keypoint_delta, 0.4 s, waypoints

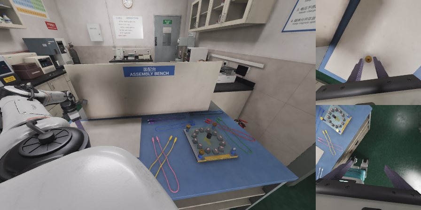R 311 51 -65, 0 100 0, 59 0 -81, 128. L -528 531 527, 0 100 0, 74 0 -67, 40. Base. Head 54 32. Camera 576, 0 53 85, 100 0 0

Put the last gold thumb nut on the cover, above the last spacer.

R500500500 L500519500 B500500500
